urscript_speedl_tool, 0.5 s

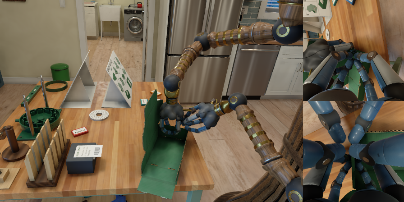R 144 707 971, 8 100 -2, -88 6 -48, 11, tips 0 -17 170, 14 2 170, 3 13 168, -14 -4 169. L 218 644 959, -67 67 32, 70 42 57, 14, tips 0 17 179, 17 0 179, 0 -17 179, -16 0 179. Base. Camera 748, 2 48 88, 100 -5 0

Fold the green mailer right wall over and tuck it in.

speedl(in_tool([-0.001, 0.001, 0.024, 0.00, 0.00, 0.00]), a=5) # right
rq_move(255) # right
set_thumb([0.000, 0.000, 0.000]) # right
set_index([0.000, 0.000, 0.000]) # right
set_middle([0.000, 0.000, 0.000]) # right
set_ring([0.000, -0.002, 0.000]) # right
speedl(in_tool([-0.032, 0.014, 0.040, 0.00, -0.01, 0.00]), a=5) # left
rq_move(237) # left
set_thumb([0.000, 0.000, 0.000]) # left
set_index([0.000, 0.000, 0.000]) # left
set_middle([0.000, 0.000, 0.000]) # left
set_ring([-0.006, 0.003, 0.002]) # left
set_base([0.000, 0.000, 0.000])
